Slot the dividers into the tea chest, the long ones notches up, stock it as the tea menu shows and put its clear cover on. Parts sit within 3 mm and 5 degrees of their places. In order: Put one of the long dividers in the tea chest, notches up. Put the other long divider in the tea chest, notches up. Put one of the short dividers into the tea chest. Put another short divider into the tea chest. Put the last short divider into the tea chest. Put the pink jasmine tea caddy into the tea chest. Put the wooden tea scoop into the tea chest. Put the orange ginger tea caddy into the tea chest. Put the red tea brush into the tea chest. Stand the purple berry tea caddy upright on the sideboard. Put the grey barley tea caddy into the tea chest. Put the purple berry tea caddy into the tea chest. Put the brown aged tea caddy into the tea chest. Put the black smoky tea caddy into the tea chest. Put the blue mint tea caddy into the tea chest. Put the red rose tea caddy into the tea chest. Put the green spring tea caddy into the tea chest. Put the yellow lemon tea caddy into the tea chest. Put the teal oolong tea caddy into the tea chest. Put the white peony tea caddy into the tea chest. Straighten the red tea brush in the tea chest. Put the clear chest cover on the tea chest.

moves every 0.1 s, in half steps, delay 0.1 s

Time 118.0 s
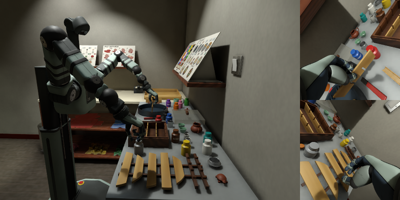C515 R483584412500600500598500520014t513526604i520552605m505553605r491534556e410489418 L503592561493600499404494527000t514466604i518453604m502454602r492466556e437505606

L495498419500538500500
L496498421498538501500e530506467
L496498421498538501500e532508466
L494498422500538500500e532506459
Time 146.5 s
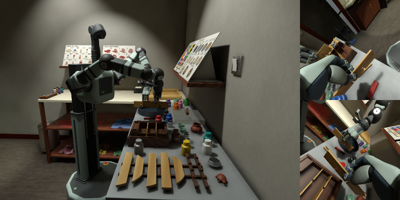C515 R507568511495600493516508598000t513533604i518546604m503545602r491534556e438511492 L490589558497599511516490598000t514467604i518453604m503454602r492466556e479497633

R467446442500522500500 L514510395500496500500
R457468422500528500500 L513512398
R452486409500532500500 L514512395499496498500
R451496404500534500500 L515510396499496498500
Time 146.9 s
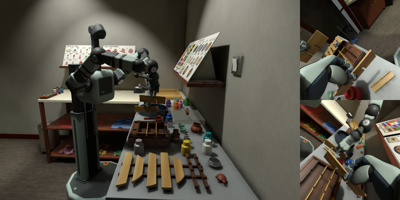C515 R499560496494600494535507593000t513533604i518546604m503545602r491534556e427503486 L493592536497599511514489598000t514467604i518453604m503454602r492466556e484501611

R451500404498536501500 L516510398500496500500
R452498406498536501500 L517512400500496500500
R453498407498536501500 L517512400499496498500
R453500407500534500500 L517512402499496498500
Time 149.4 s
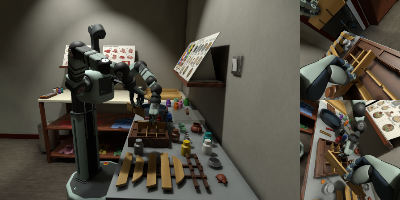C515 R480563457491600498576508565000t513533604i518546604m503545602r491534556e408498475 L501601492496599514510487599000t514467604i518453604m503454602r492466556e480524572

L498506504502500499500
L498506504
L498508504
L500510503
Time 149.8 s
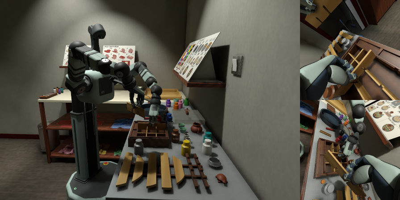C515 R480563457491600498576508565000t513533604i518546604m503545602r491534556e408498476 L501603492496599515510486598000t513467604i518453604m503454602r492466556e480525571

L500510503
L497510502
L497510502
L498498504
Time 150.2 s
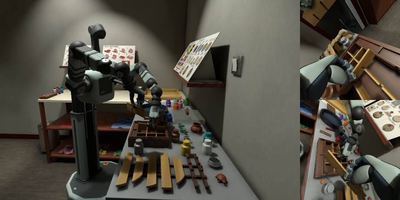C515 R480563457491600498576508565000t513533604i518546604m503545602r491534556e408498476 L501606492496599515510486599000t513467604i518454604m503454602r492466556e481526571

L495492504
hold
L497498502
hold
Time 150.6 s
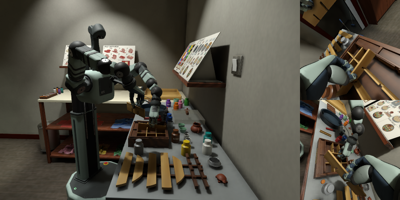C515 R480563457491600498576508565000t513533604i518546604m503545602r491534556e408498476 L501605492497599515510486599000t513467604i518454604m503454602r492466556e481525571

hold
L495488504
L495476504
L497466502
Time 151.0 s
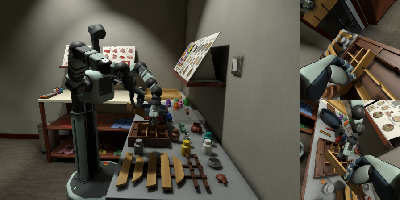C515 R480563457491600498576508565000t513533604i518546604m503545602r491534556e408498476 L501603492496599515510486598000t513467604i518453604m503455601r492466556e480525571

L500466503499500498500
L498480504497500492500
L496496505496502488500
L495502506495502486500
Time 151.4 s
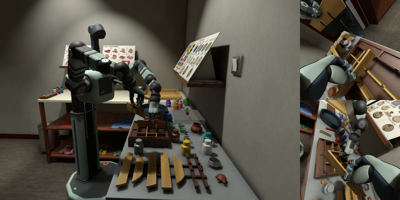C515 R480563457491600498576508565000t513533604i518546604m503545602r491534556e408498475 L501599492501599513510487599000t513467604i518453604m503455601r492466556e479520573

L495502506496500488500
hold
hold
hold
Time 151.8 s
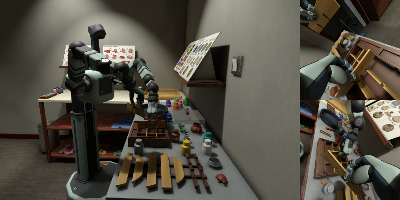C515 R480563457491600498576508565000t513533604i518546604m503545602r491534556e408498475 L500599493506599512509488599000t513467604i518453604m503455601r492466556e478518573

L500500503
L502504503500502503500
L505506504502504506500
L505508504502502506500
L501506502
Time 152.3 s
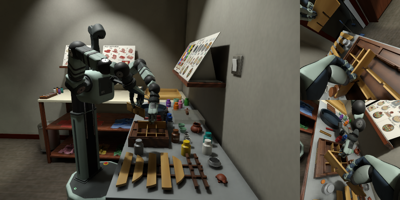C515 R480563457491600498576508565000t513533604i518546604m503545602r491534556e408498475 L501601493503599513511487599000t513467604i518453604m503455601r492466556e479520573

L500506503
L498508504
L498510504
L497510502
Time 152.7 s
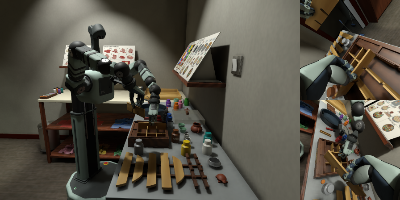C515 R480563457491600498576508565000t513533604i518546604m503545602r491534556e408498476 L501603493503599512511487599000t513467604i518453604m503455601r492466556e480522572

L500510503
L500510503
L502510503500500500500
L501496504
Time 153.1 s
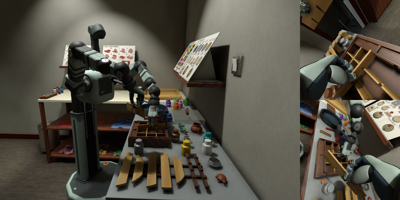C515 R479563457491600498576508565000t513533604i518546604m503545602r491534556e408498475 L501605493503599512511487599000t514467604i518453604m503455601r492466556e480523572

hold
hold
hold
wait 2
L501484502
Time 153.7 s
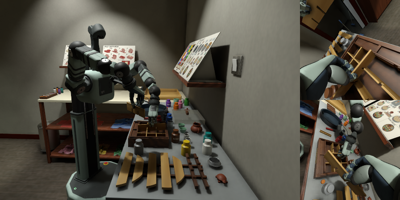C515 R480563457491600498576508565000t513533604i518546604m503545602r491534556e408498475 L501604493503599513511487599000t514467604i518453604m503455601r492466556e480522572

L501472502
L500470503501500504500
L498480504503500508500
L501492502503500510500
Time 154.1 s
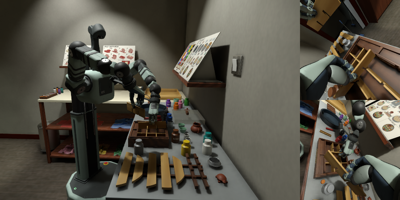C515 R480563457491600498576508565000t513533604i518546604m503545602r491534556e408498476 L501600493501599513511487598000t514467604i518453604m503455601r492466556e479521573

L502500499504500512500
hold
L500500503
L498498504500500500500
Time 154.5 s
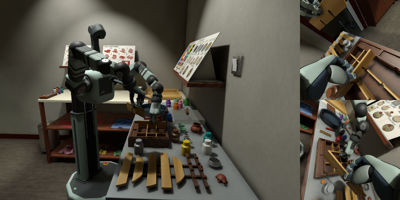C515 R480563457491600498576508565000t513533604i518546604m503545602r491534556e408498475 L502600492495599516512485598000t514467604i518453604m503455601r492466556e480524571

hold
L498498504
L496504505497502500500
L495506506496504498500
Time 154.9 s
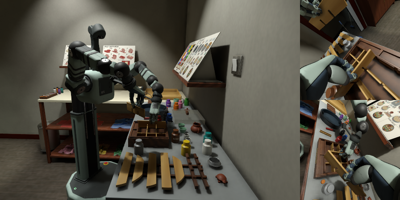C515 R480563457491600498576508565000t513533604i518546604m503545602r491534556e408498476 L501600492495599515512485598000t514467604i518453604m503455601r492466556e480524572

L496506505
L497504502499502498500
L497506502
L498508504
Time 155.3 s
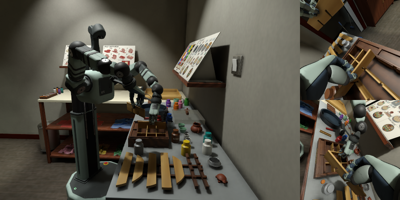C515 R480563457491600498576508565000t513533604i518546604m503545602r491534556e408498476 L501601493496599514514487598000t514467604i518453604m503455601r492466556e481524572

L500510503
L500510503
L498510504
L498510504
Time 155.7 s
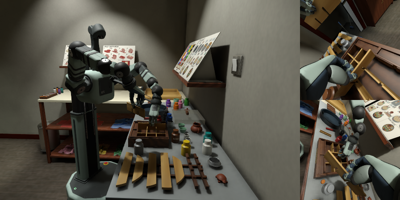C515 R480563457491600498576508565000t513533604i518546604m503545602r491534556e408498476 L501604493496599514514487598000t514467604i518453604m503455601r492466556e481525572

L500510503
L500510503
L498510504
L498510504
